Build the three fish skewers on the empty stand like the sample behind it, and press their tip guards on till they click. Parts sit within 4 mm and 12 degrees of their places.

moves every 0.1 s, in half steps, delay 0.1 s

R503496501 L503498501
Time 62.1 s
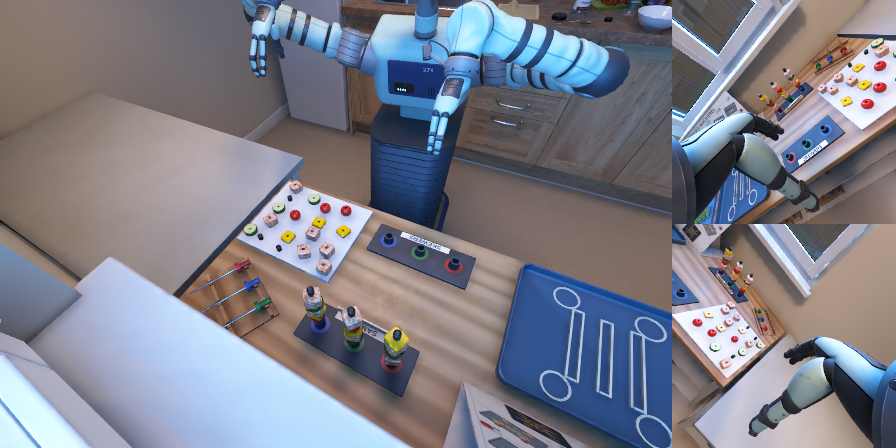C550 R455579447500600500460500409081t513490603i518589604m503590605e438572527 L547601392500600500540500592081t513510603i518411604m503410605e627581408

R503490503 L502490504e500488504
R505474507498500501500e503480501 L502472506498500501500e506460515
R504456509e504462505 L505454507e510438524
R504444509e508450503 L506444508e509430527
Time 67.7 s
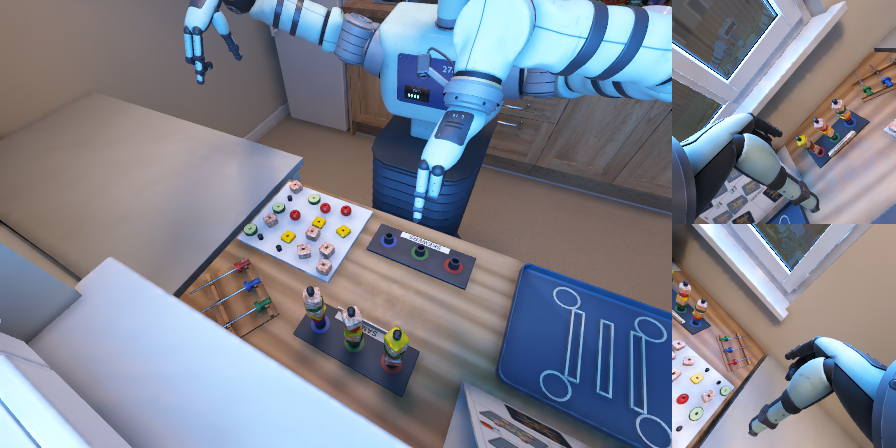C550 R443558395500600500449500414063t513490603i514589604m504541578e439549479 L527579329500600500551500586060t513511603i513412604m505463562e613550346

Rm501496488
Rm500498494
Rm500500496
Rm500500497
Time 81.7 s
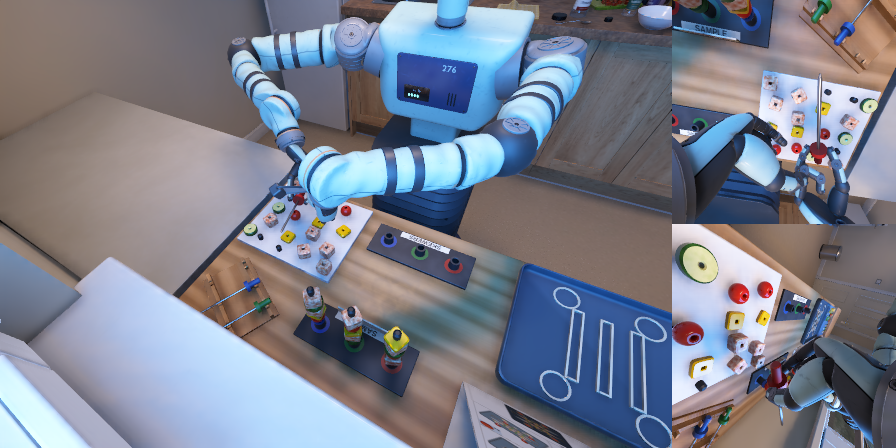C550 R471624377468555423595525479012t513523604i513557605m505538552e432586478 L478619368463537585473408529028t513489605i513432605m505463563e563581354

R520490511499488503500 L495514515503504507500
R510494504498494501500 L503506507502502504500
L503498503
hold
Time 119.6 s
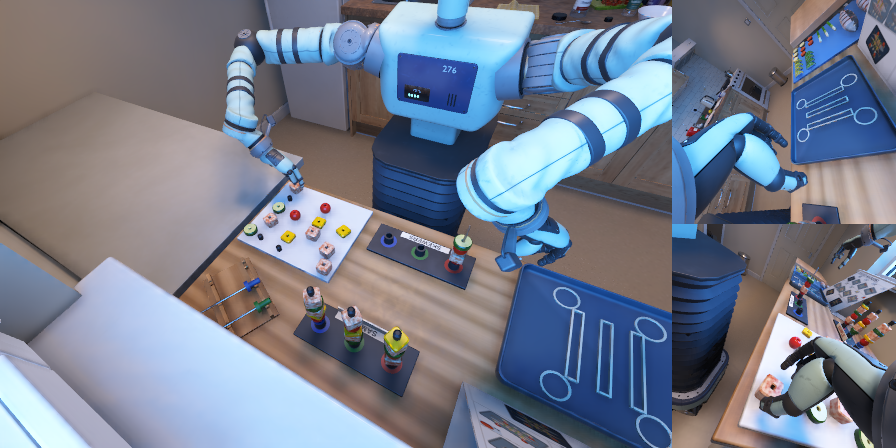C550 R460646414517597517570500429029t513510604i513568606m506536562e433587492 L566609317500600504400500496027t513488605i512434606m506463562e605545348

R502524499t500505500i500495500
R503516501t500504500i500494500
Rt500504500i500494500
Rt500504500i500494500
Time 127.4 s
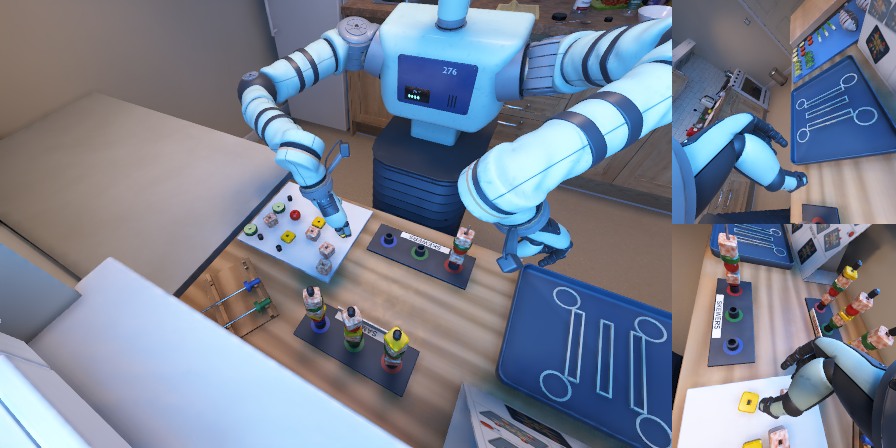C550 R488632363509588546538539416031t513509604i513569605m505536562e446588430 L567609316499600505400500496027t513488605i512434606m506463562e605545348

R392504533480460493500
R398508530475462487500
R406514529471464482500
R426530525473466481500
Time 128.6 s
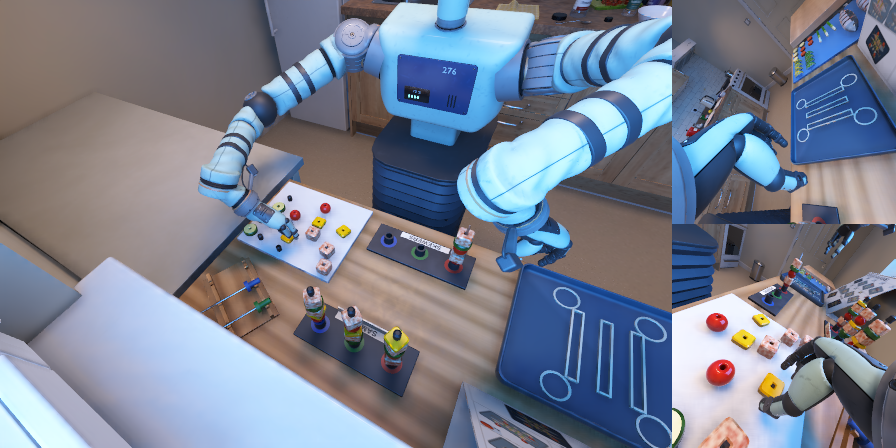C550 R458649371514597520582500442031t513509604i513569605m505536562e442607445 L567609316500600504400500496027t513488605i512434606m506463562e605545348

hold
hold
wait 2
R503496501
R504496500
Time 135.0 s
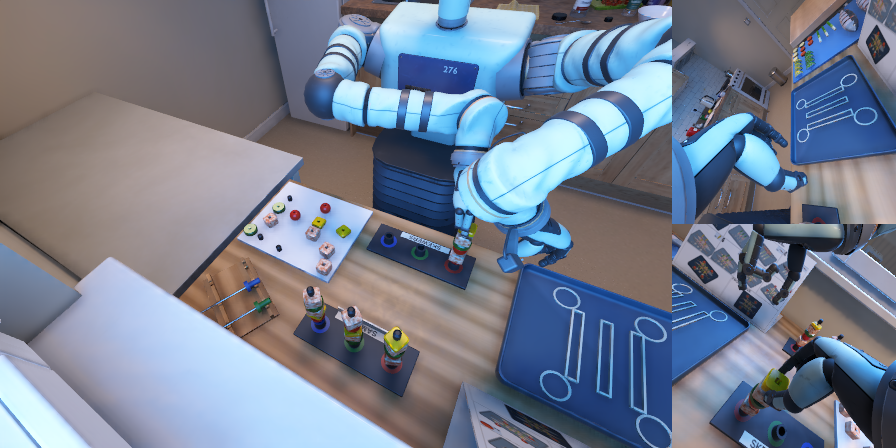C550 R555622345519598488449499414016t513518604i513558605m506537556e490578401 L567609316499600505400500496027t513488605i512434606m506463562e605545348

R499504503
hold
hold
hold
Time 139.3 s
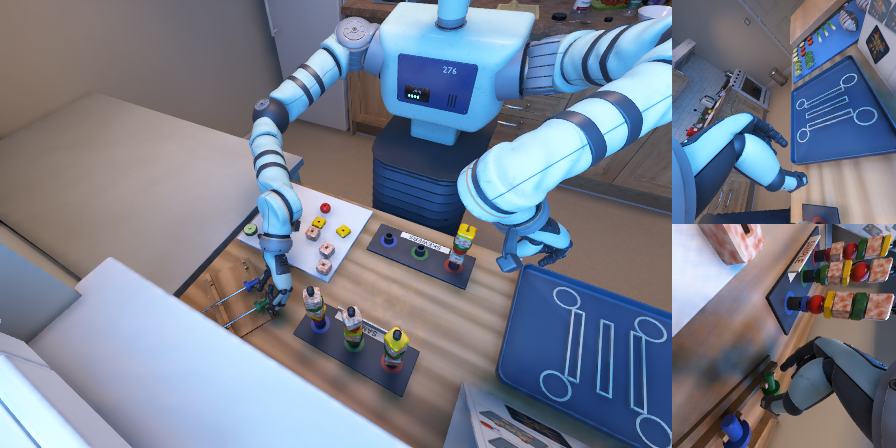C550 R451649326438575476552516416026t513512605i512566606m506537562e452603427 L567609316500600504400500496027t513488605i512434606m506463562e605545348

hold
hold
R490504498t499503500i500497500 Lt500501500i500499500
R479510491497498499500t499505500i500494500
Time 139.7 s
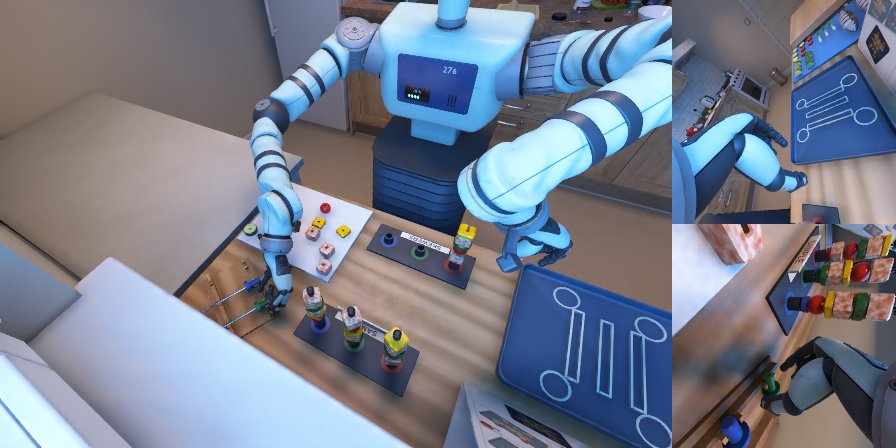C550 R451649326438575476552516416026t513513605i512566606m506537562e453603427 L567609316499600504400500496027t513488605i512434606m506463562e605545348

R479510491t500505500
R485506495500500500500t500505500i500494500
Rt500504500i500494500
Rt500504500i500494500
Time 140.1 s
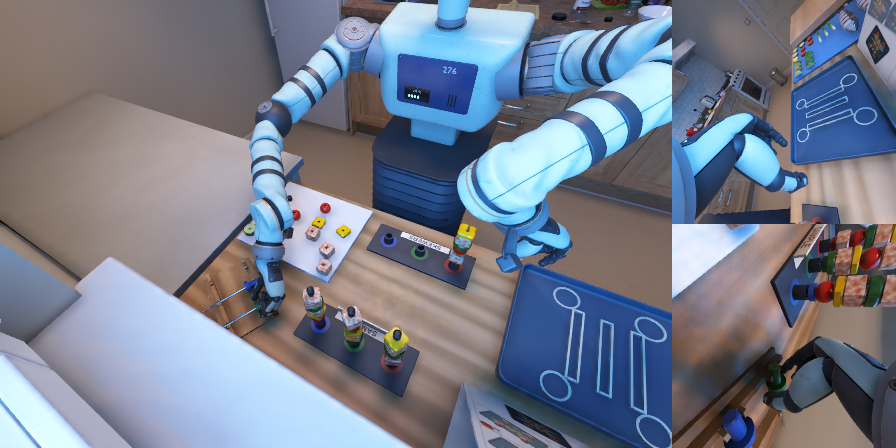C550 R447652323439575475553515416017t513518605i513559606m506537562e454604425 L567609316500600504400500496028t513489605i512433606m506463562e605545348

R501496502t500504500i500494500
Rt500505500i500499500
Rt500504499i501495498
Rt501507498i502490497m500500498 L498496505
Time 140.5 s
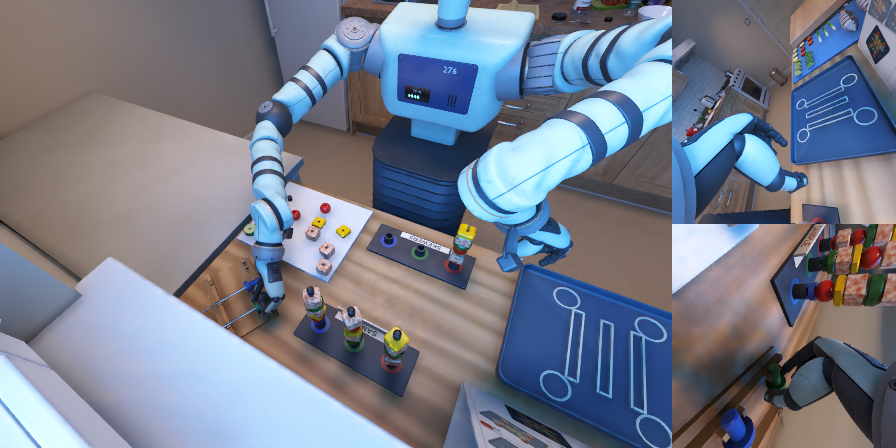C550 R447652323439575475553515416013t512521605i512556606m506537562e454604425 L567609316499600504400500496028t513489605i512433606m506463562e605545348

Rt501509498i502488497m500500497 L482498514504506505500
R502494504 L461500525510512513500
R504476505t500510497m500500497 L434500539514520522500
R507456506 L413502550519526529500
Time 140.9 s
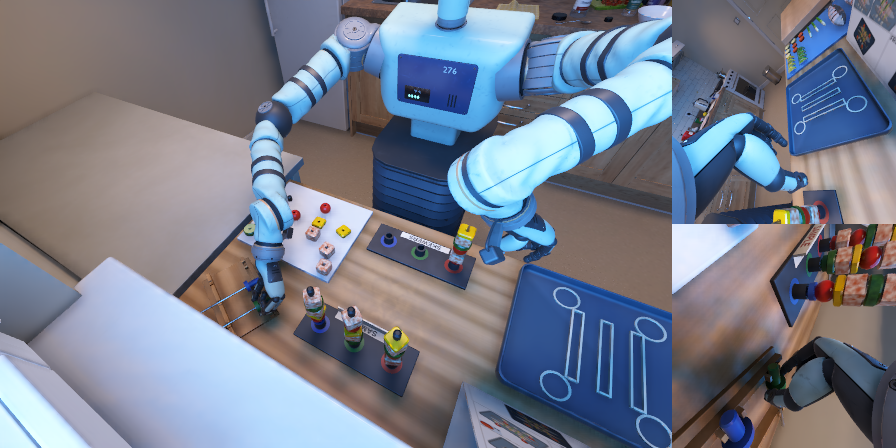C550 R447650323439575475553515417012t513521605i513554606m506537559e454603425 L558609321491599511401490505028t513489605i512433606m506463562e603546348

R508446508m500500497 L402502556523528534500
R507442510 L399504558524528536500
R511444517498496501500 L399504558524530536500
R515450526497490503500t501510498m500500498e476474521 L399504558524530536500
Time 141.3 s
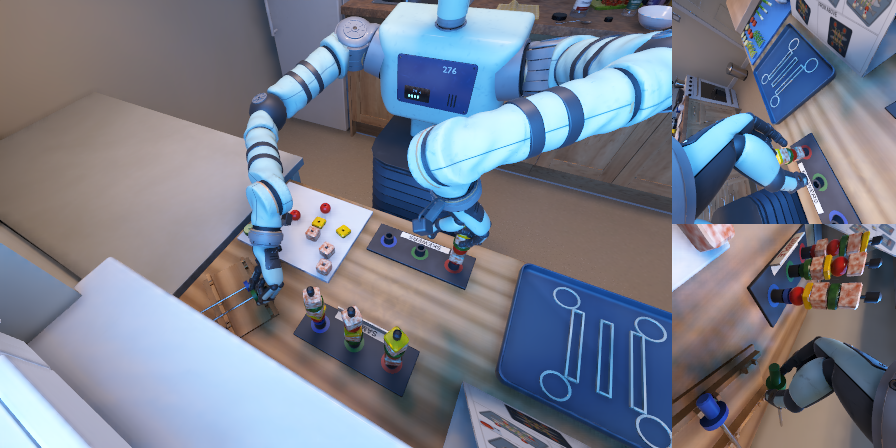C550 R449638325439575474554515417012t512521604i513554606m506537556e450598427 L535611334472590532410464523028t513489605i512433606m506463562e596551346

R523460544498480505500 L397504559524530536500
R532468567497470508500 L397506559524530536500
R540474589493460509500m500500498 L397506559524530536500e440550502
R547478606490452513500 L397506559524530536500e438554507
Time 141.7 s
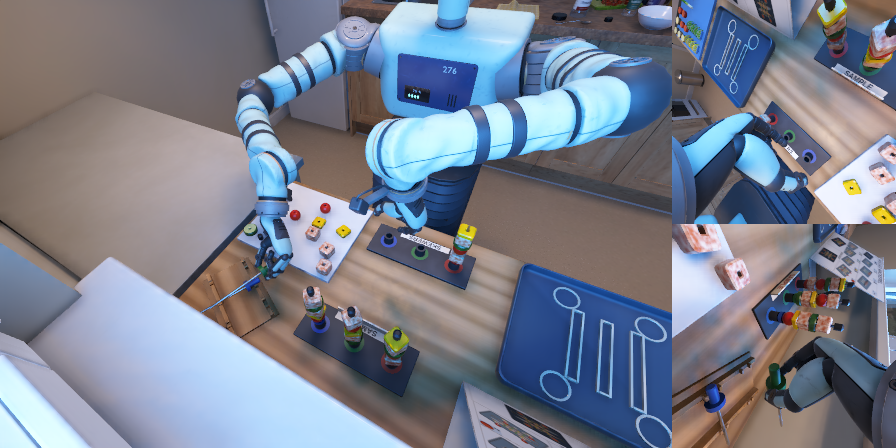C550 R455632336441571461567516427012t513521604i513554606m506537555e444595436 L514612345462576552426441532028t513489605i512433606m506463562e588557346

R551478615491446515500 L396506557524528536500e435554515
R554476616493444514500 L402506555523528534500
R553478615492446512500 L418508548519524529500
R550480609492448512500 L435510541515520526500
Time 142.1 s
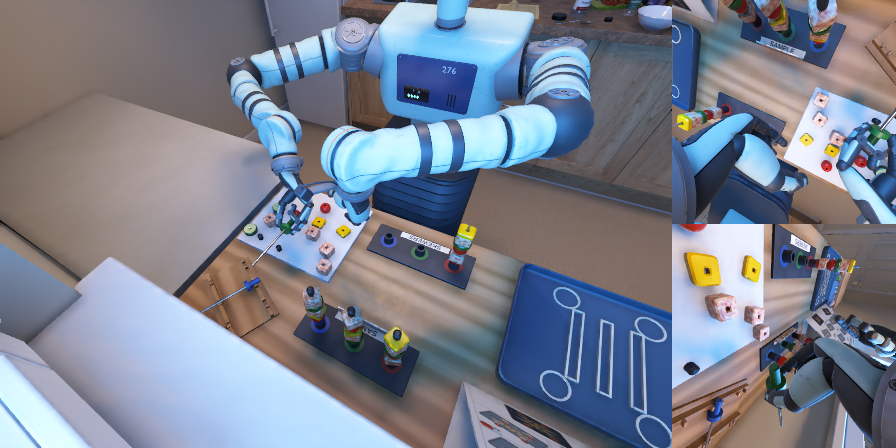C550 R465627360455561435588520457012t513521604i513554606m506537553e434591459 L491613358459556572450420534028t513489605i512433606m506463562e573568349

R544482590494456511500 L447516540515518524500
R534484566495466509500 L458522539514516522500
R522490541496478506500 L468528537513514521500
R514494522499488503500 L477530534511514517500
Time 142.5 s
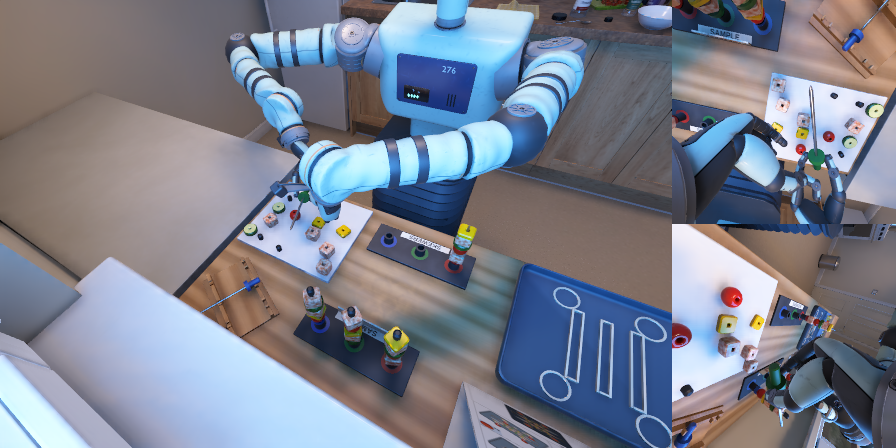C550 R474623377471554421595526483012t513521604i513554606m506537553e431583477 L480617367462541583469410530028t513489605i512433606m506463562e564575353

R508496509500494500500 L488522523507510512500
L495512515503504507500
L501504508502502504500
hold
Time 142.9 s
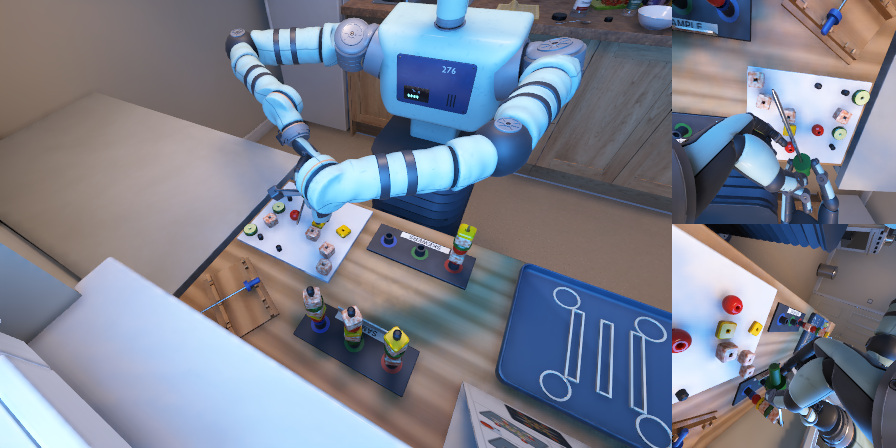C550 R475623379474554420596526487012t513521604i513554606m506537553e432581480 L477621371465533587478406527028t513489605i512433606m506463562e561582355

R503496501
hold
L503498501
Rt502510498m500501499
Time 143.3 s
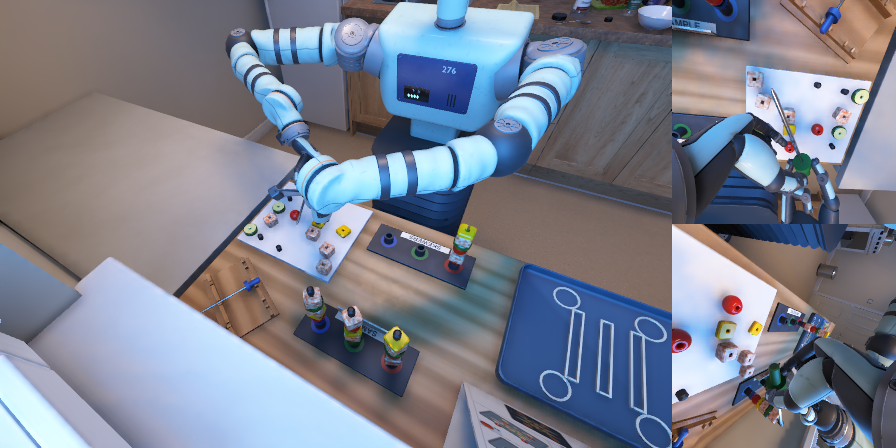C550 R475623379474554420596526487012t513521604i513554606m506537553e432581480 L477621371465533587478406527028t513489605i512433606m506463562e561582355

L499500509503500501500t500495500i500505500
L495506524506500500500
L492510527506500500500t500495500i500506500
L494506522t500495500i500506500
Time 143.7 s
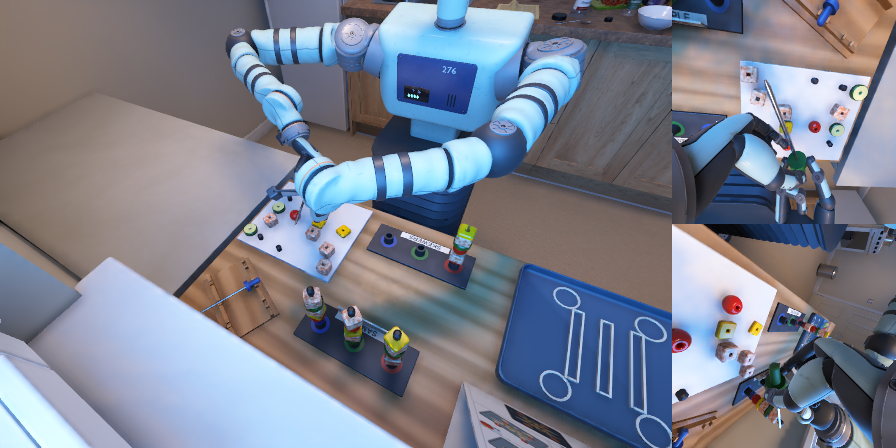C550 R475623379474554420596526487013t514521604i513554606m506538552e432581480 L475623374465531588478406524022t513485605i512437606m506463562e560583356

L498502516t500496500i500506500
Lt500496500i500507500
Lt500495500i501507500
Lt500495500i501507500
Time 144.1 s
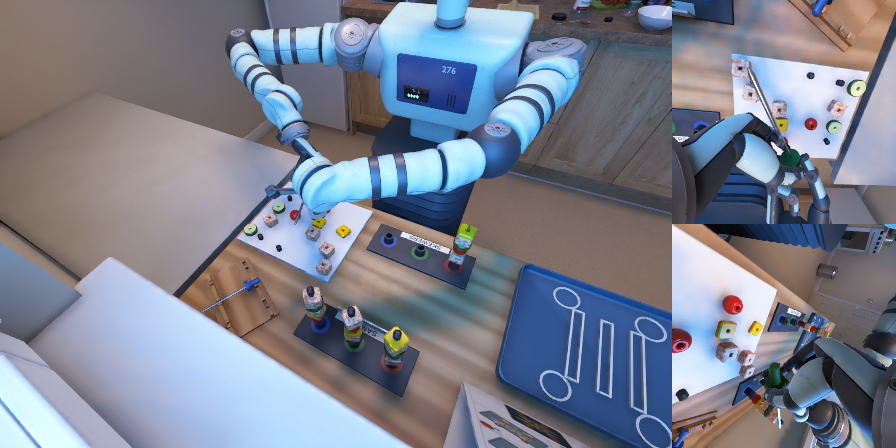C550 R475623379474554420596526487013t514521604i513554606m506538552e432581480 L474624377465530589478405524014t513480605i513444606m506463562e559584357

Lt500498499i501504499
Lt500494498i501508497m500500499
Lt501490497i502512496m500500497
Li501511497
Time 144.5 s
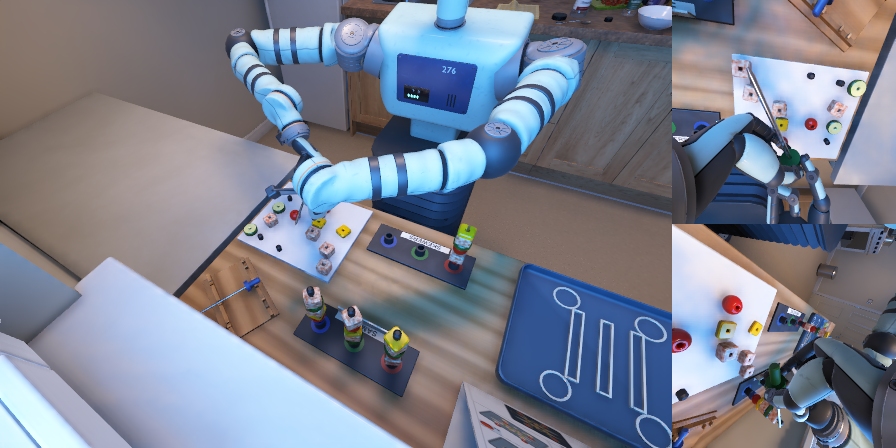C550 R475623379474554420596526487013t514520604i513554606m506538552e432581480 L474624377465530589478405524012t513480604i513446606m506463561e559584357

Lm500500497
Lm500500497
hold
hold
Lm500500497
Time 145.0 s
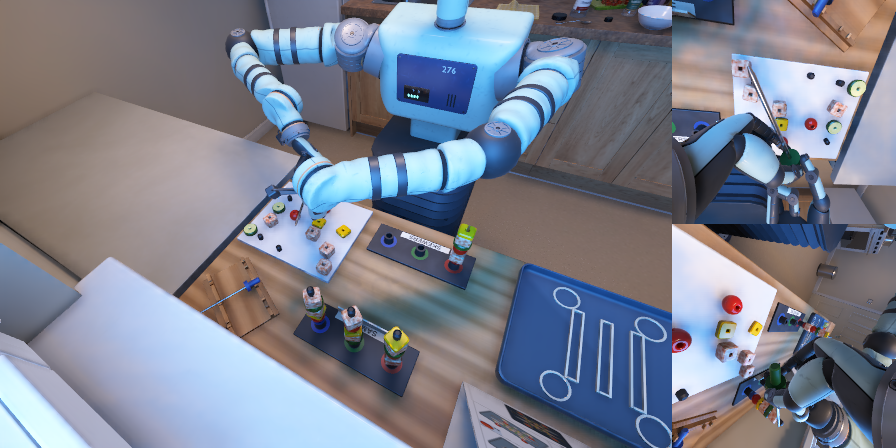C550 R475623379474554420596526487013t514520604i513554606m506538552e432581480 L474624377465530589478405524012t513479604i513446606m506463557e559584357

L506496500
L508496499
Lm500499498
hold
hold
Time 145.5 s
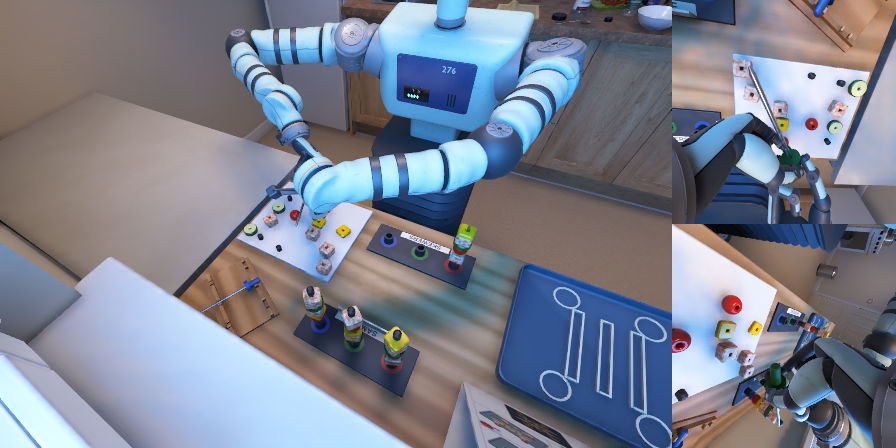C550 R475623379474554420596526487013t513521604i513555606m506538552e432581480 L474624377465530589478405524013t513479604i513446606m506462553e559584357

Rt501506499i501494498
R503496503t500501500i500499500
R504496505t500499500i500501500
Rt500498500i500501500
R503496503t500498500i500501500
R503494503t500497500i500502500
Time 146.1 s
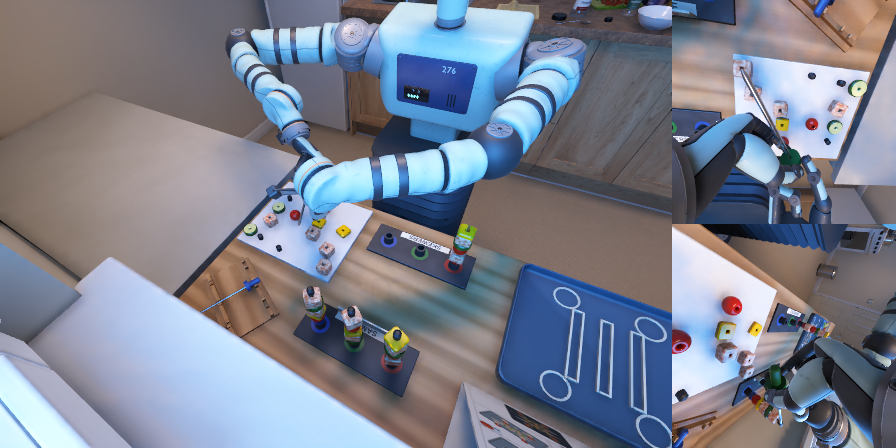C550 R475623379474554420596526487015t513520604i513557606m506538552e432581480 L474624376465530589478405524013t513479604i513446606m506462553e559584356

R504494505t500493500i500509499m500499503
R506492508t500488500i500514499m500499506 L504496500
R509482520502502499500t500489500m500498506 L507490486492494497500
R507474532502508495500t500494500m500500506 L513484469483488492500
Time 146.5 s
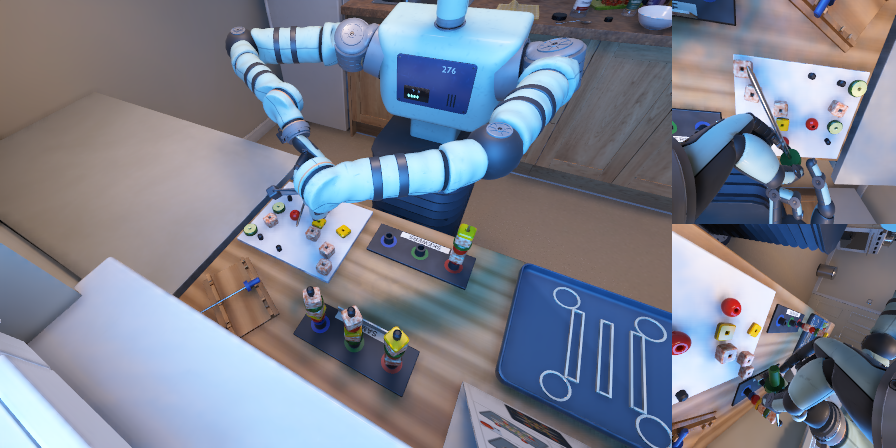C550 R475622381474554420596526486029t513511605i513568605m506537557e432579482 L475624376464531588478406524013t513479604i513446606m506462553e560583356

R493484525503520481500i500502500 L534486462472480486500
R478502509505530470500m499500503 L555490461464472481500
R469512498504536468500 L574500471461470480500
R465518493500540470500m500500501 L587506480460468478500
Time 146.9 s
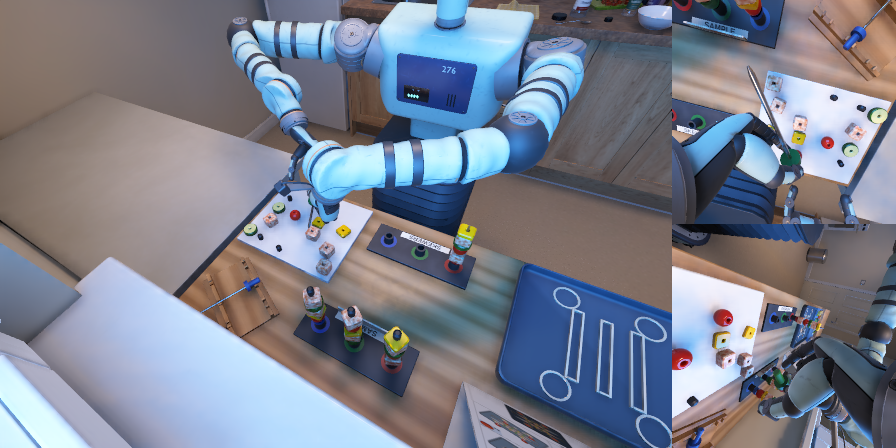C550 R472621385470561426595511470035t513507604i513572605m505536562e433577488 L483622367455554571461416539013t513479604i513446606m506462553e570574349

R463520494496540471500 L593510484459468476500
R463520494495540472500 L592510487459470476500
R463520494495542474500 L591512490458470477500e533460495
R462520492498544475500 L590512488458468477500e523466499
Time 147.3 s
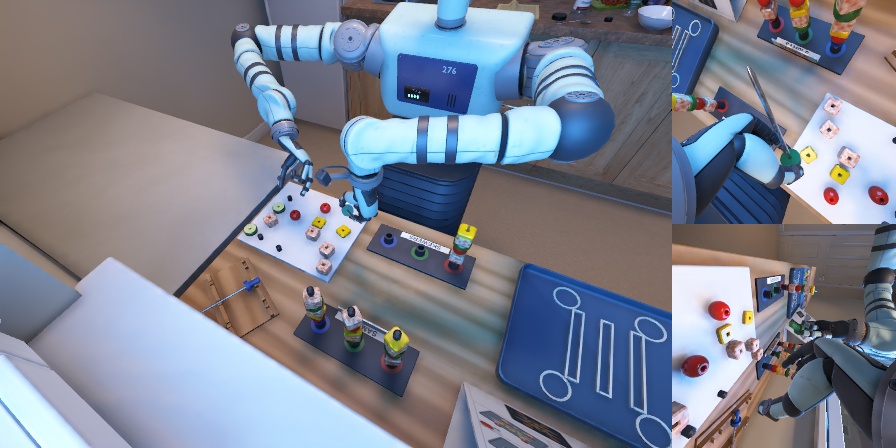C550 R464625384464566434584492446035t513507604i513572605m505536562e433583491 L500625363453576544441436549013t513479604i513446606m506462553e579566346

R462520492501544476500 L592512487459468476500
R462520492506544474500 L591514485459468476500
R461518490508542468500 L588514487459470476500
R461518490511540465500 L584516488462470477500
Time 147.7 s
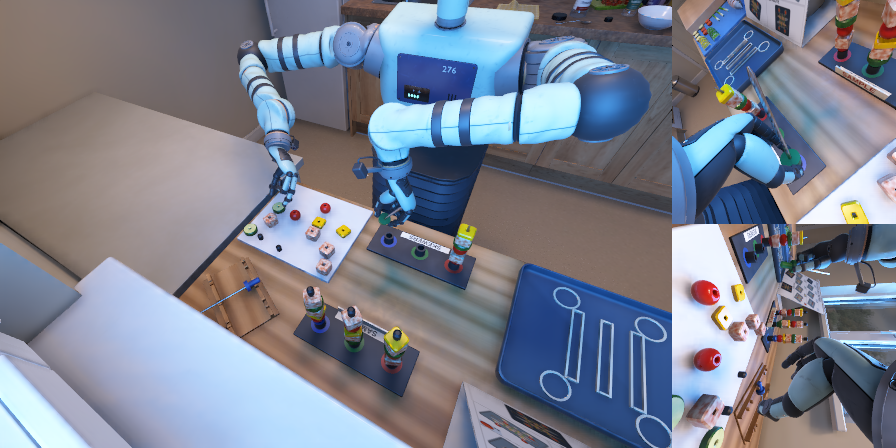C550 R454631382459575449559479422035t513507604i513572605m505536562e433594491 L520629359461592506420463548013t513479604i513446606m506462553e584559346

R460518493515540459500 L572522491463470479500
R459516491517538454500 L558528493463472479500
R457518492518536449500 L538532497471476482500
R456518493516536445500 L522532500477482486500
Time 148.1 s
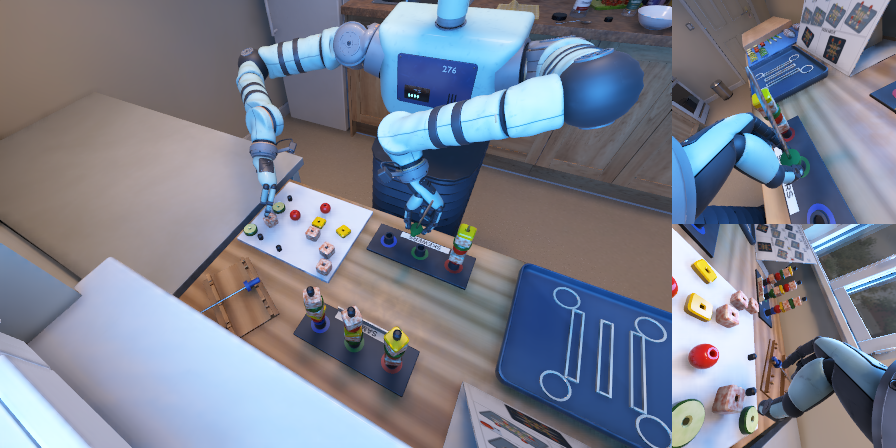C550 R445636381473591469525475406035t513507604i513572605m505536562e433596487 L536635356478594473407488535013t513479604i513446606m506462553e579556349

R457520492513536443500 L511524500485488489500
R460520493513536443500 L507514501491494495500t499491498
R464522496512536445500
R468526496509536450500
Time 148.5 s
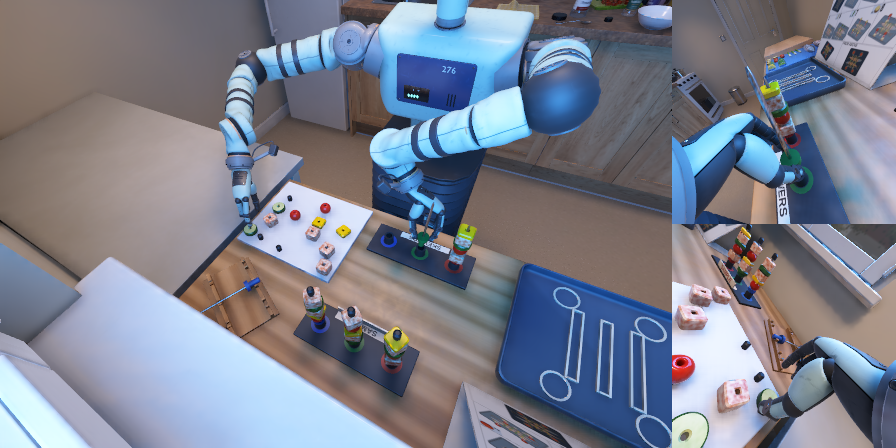C550 R436642379509598483489484402035t513507604i513572605m505536562e433596483 L539640355488591459404499527013t513479604i513446606m506462553e572560351

R480524498507530460500
R489518500504524472500
R496512502502516484500
R500506500503508492500
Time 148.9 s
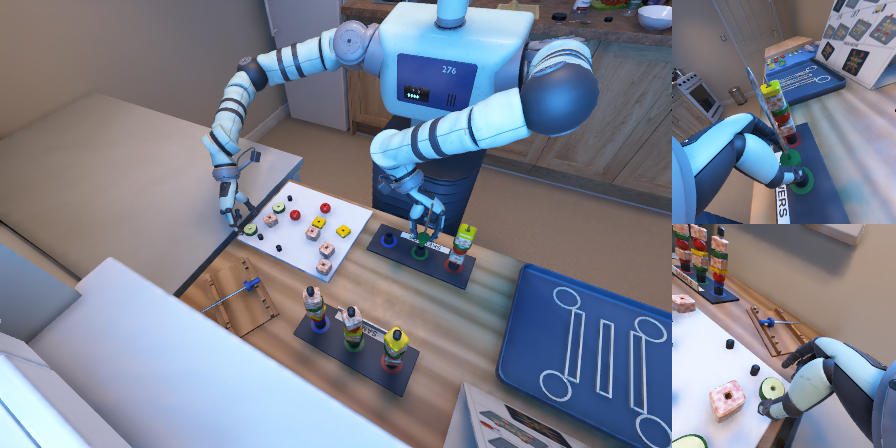C550 R432648378537591483462498408035t513507604i513572605m505536562e433600480 L539640355488591459404499527013t512479604i513446606m506462553e572560351

hold
hold
hold
Lt502491498
hold
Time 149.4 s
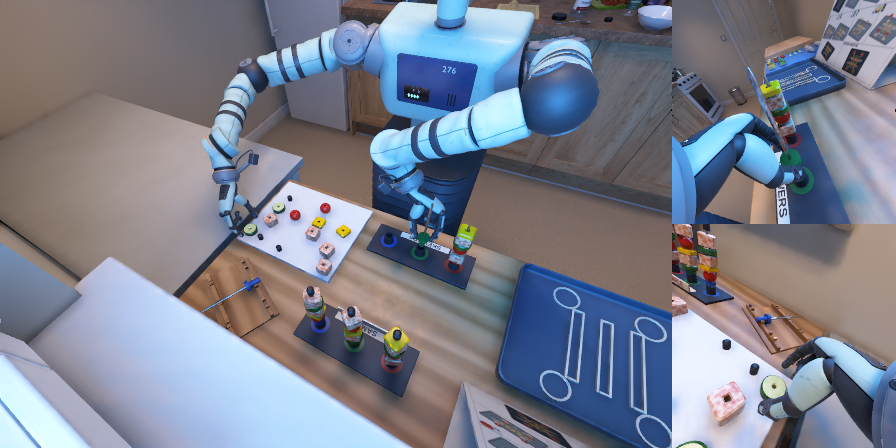C550 R432648378539591483460500408035t513507604i513572605m505536562e433600480 L539640355488591459404499527013t512479604i513446606m506462553e572560351

L500498500
L500498500500498500500
L503498501
hold
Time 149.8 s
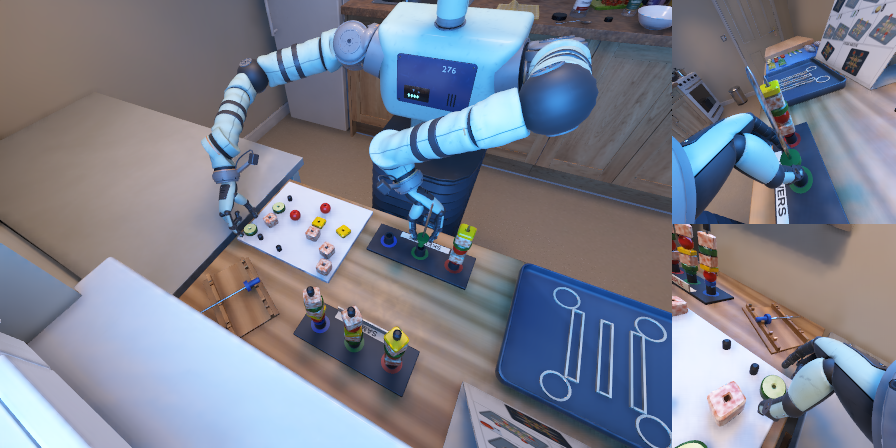C550 R431648378539591483460500408035t513507604i513572605m505536562e433600480 L538641355489591459403500526013t513480604i513446606m506462553e571560352

hold
L505502502496500500500
L506510504494500500500
L503516503
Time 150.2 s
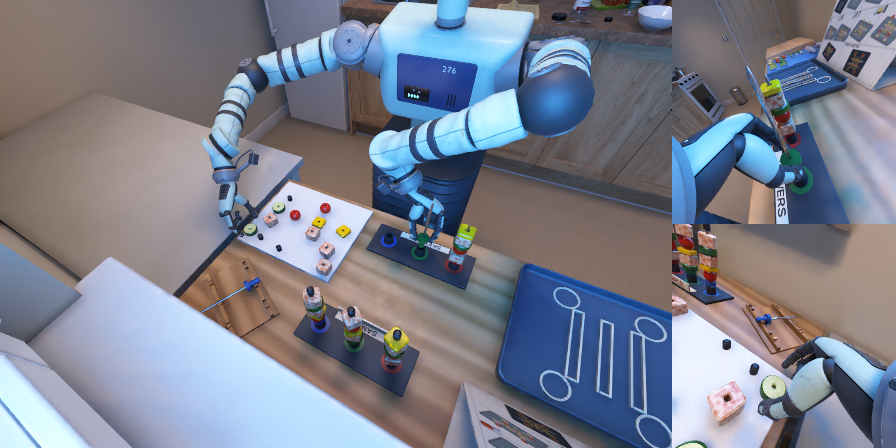C550 R432648378539591483460500408035t513507604i513572605m505536562e433600480 L539641355489590457403500526013t513480604i513446606m506462553e571560352

L503520501498500501500
L503522501
L503520501
L503514501
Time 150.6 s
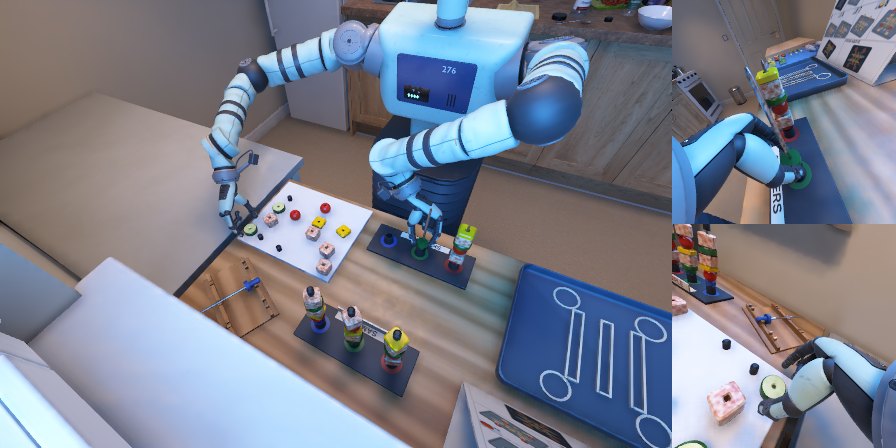C550 R431648378539591483460500408035t513507604i513572605m505536562e433600480 L539647355489589456403501526013t513480604i513446606m506462553e569565352

L503506501
L503502501
hold
hold
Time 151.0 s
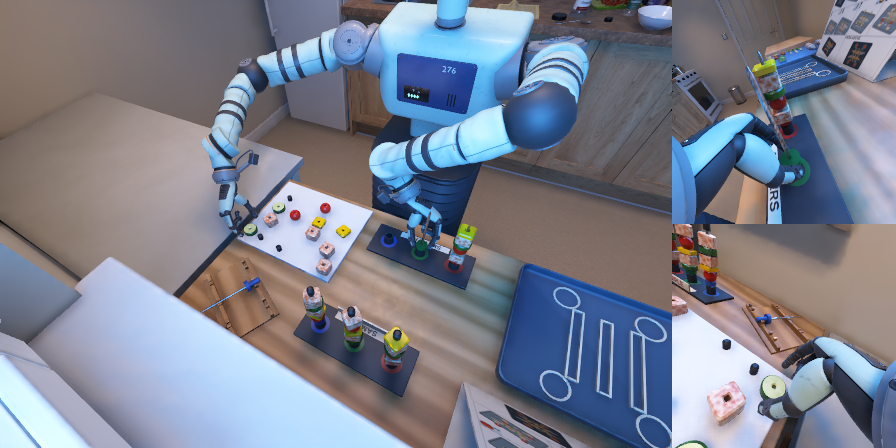C550 R431648378539591483460500408035t513507604i513572605m505536562e433600480 L539648355489589456403500526013t513480604i513446606m506462553e568566352

R503508501498502501500t500503500i500497500 Lt500493499i501508498
R504520500t500505500i500494500 L503498503t500498500i500503500
R504518500 L504498505t500501500i500499500
R503510501t500504500i500495500 Lt500501500i500499500
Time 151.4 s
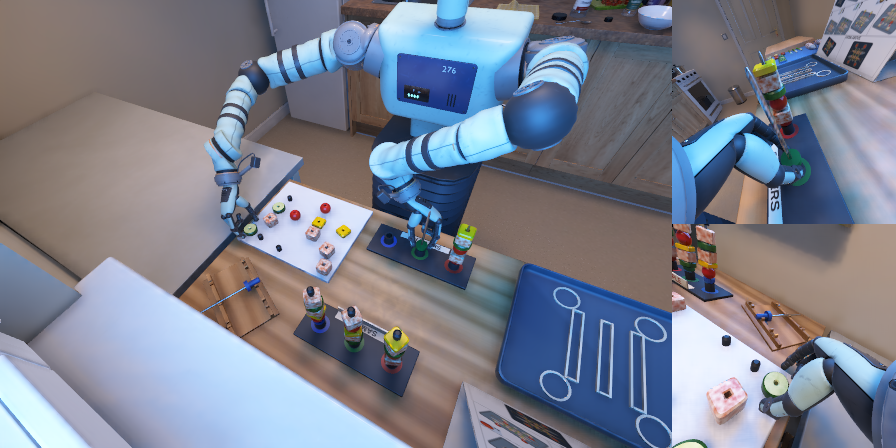C550 R432652378538591482459500409029t513510604i513567605m505536562e434602480 L539648356489589456403500526014t514481605i512445606m506462553e568566352

R503502501t500504500i500495500 L503498503t500502500i500498500
R503498501500500500500t500504500i500495500 L504496505t500502500i500498500
Rt500504500i500495500 L505496507t500505500i500493500m500500501
Rt499504500i500496500 L505494507t499508500i500489499m500501505
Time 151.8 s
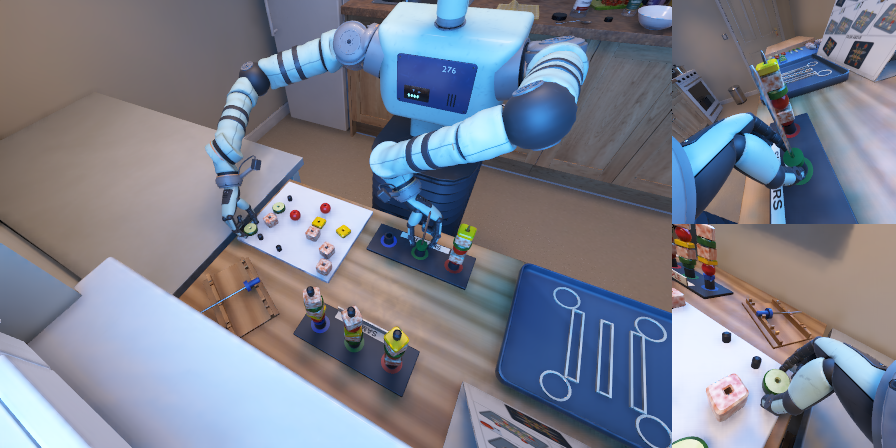C550 R432653378539591483459500409023t513513605i513562605m505536562e434602480 L539648357489589456403500526018t514483605i512443606m506462553e568566352

Rt499505500i500495500 L503478507t499506500i500491499m500502506
Rt499503500i500498500 L504456509t499502500m500501506
Rt500507499i501494499m500500498 L505440513i500499500m499500505
R503494501t500508498i501493498m500500497 L506428515t500499500e514452507
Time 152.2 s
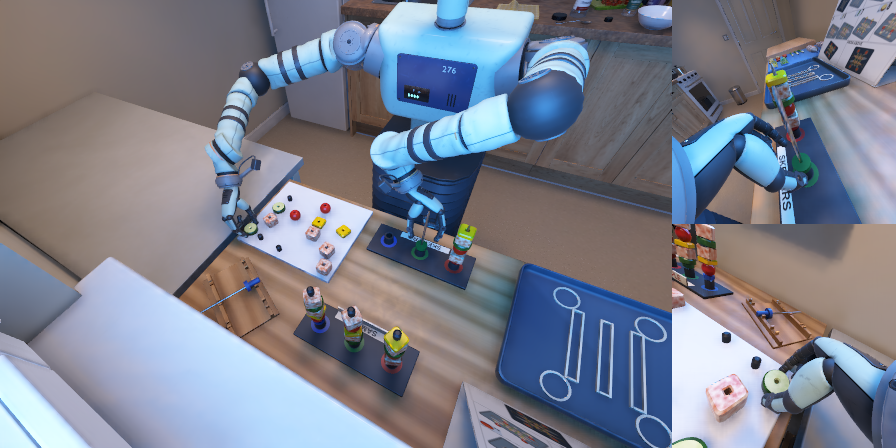C550 R432653378539591483459500409021t513515605i513560605m506536562e434602480 L540642358488589456403500526027t513489605i512433605m506464560e569562352

R504476500t500510498i501491498 L507412517e520442511
R512454497t500507499i501494499m500500497 L509398516m500500501e525430518
R533448495t500504500i500496500 L511394515e531424522
R554452490m500500498 L516398506504498498500e541430520
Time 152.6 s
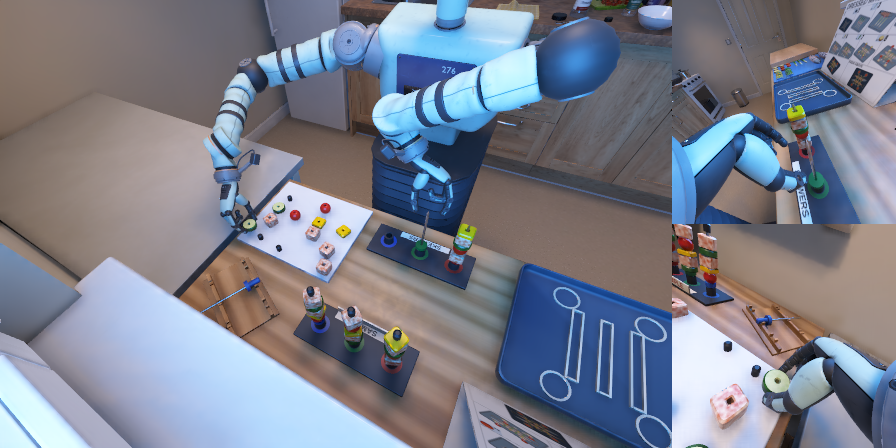C550 R434646378538591482459500409019t513516604i513559605m506537558e433598480 L541619362488589456403500526027t513488605i512433605m505464562e576545356

R578454484 L528418473512492497500
R595456477t500505499i501494499 L539444438521488498500
R600458475t500507499m500500499 L548472414527484497500
R603456476i501493498m500501498 L551494405528482495500
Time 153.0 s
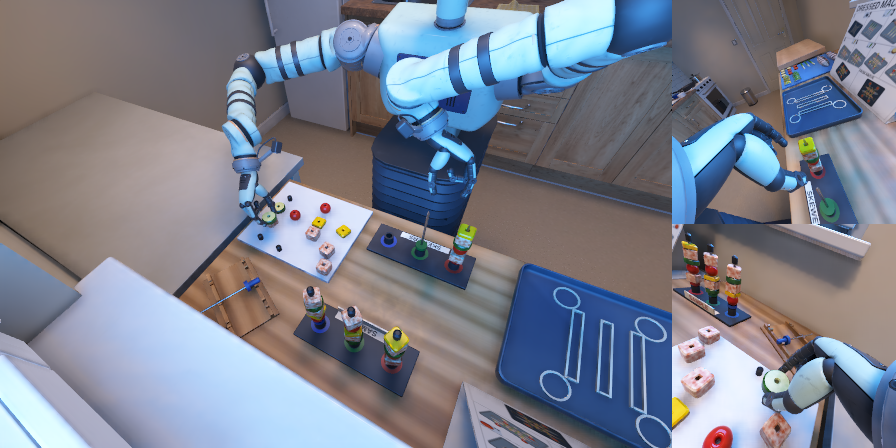C550 R451638374538591482459499409019t513516605i513559606m506537557e432596478 L547607354492594467402498520027t513488605i512434605m505464562e588537356

R602456479t501508499i501492498 L549504401526484495500
R601456481t501509499i501492498m500500498 L548504404524484496500
R601456481m500500498 L548504404526484495500
R600456479 L548504408527484497500
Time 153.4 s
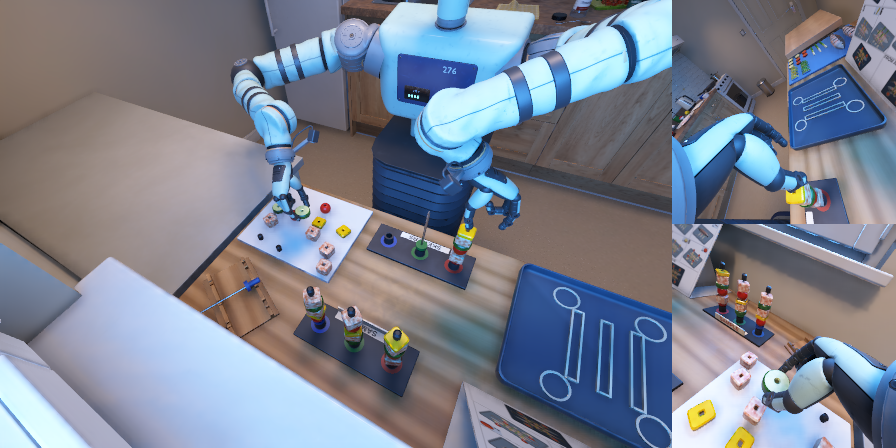C550 R476627369538591482459499409019t514516605i513558605m506537554e433595464 L559608330498600491400499505027t513488605i512434605m505464562e603539352

R601458477m500501498 L541504422521488498500
R601456477 L532502441514492496500
R600456479 L519500464507494497500
R601460481 L510500483504496498500
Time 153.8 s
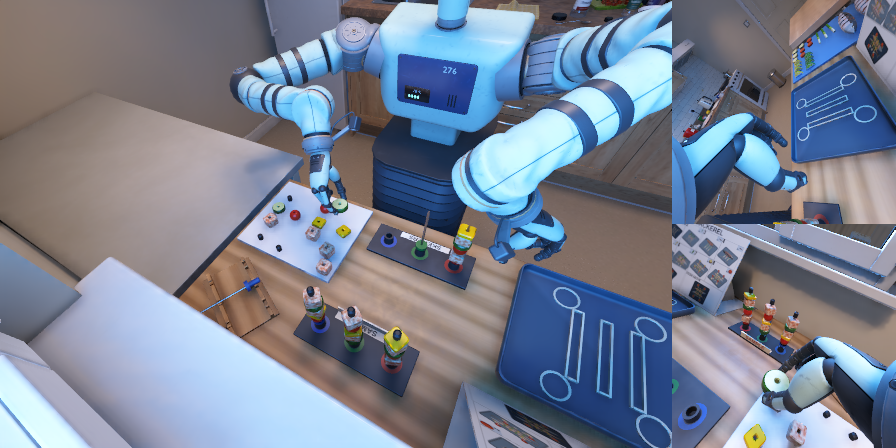C550 R495620364538591483459500409019t514516605i513558605m506538553e436593450 L566609318500600503400500497027t513488605i512434605m505464562e604541350

R603468481499498498500 L506498493
R604476480
R606488479 L501498502
R604496480
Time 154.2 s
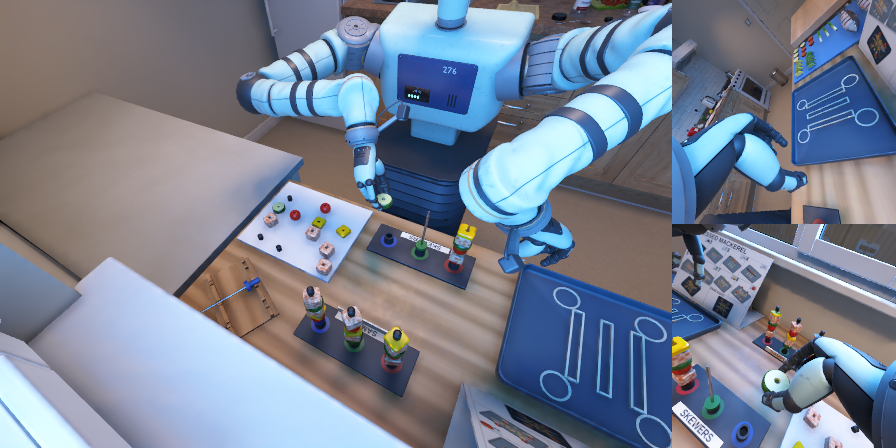C550 R518614360539591483460500408019t514516605i513558605m506538553e446589430 L567609316500600505400500496027t513488605i512434605m505464562e603542350

R588500482
R568500486
R545498494
R523498499t500507499i501493499
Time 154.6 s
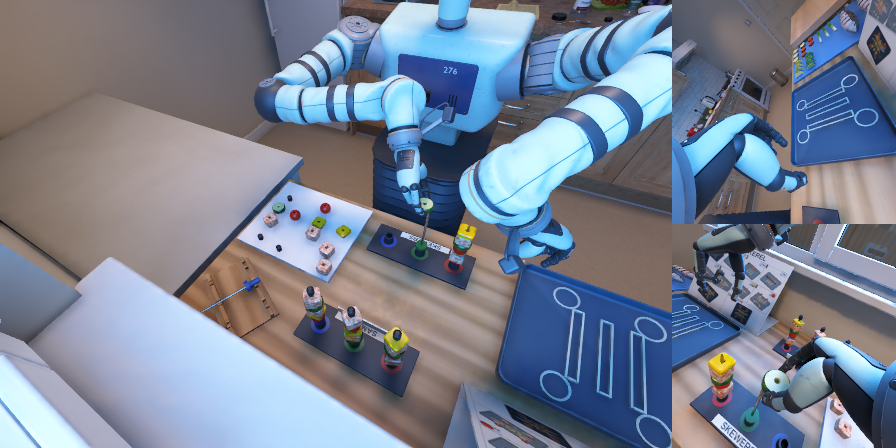C550 R536614356539591483460500408019t514516605i513558605m506538553e460586416 L567609316500600504400500496027t513488605i512434605m505464562e603542350

R509498501t500506499i501494499m500500501
Rt500504499i500496499m500499502
R500496504500500500500m500499503
Rm500499503
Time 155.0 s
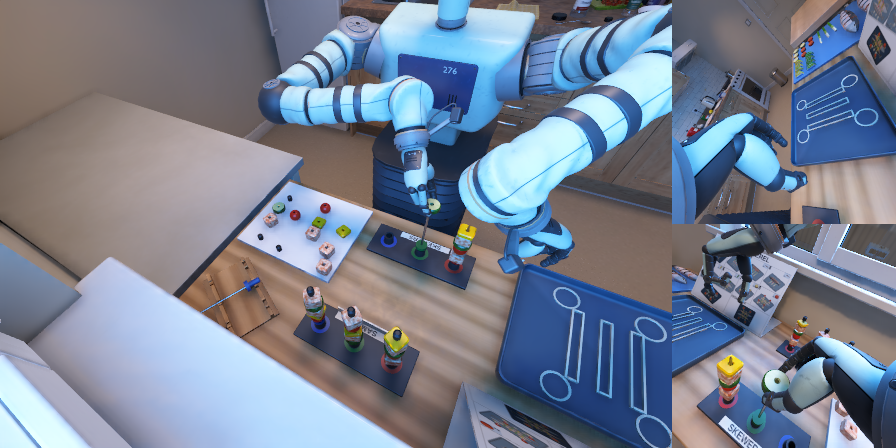C550 R538615355539591483460500408020t514516604i513559605m506537554e462586414 L567609316500600504400500496027t513488605i512434605m505464562e603542350

hold
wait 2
R497498503 L498496505
hold
hold
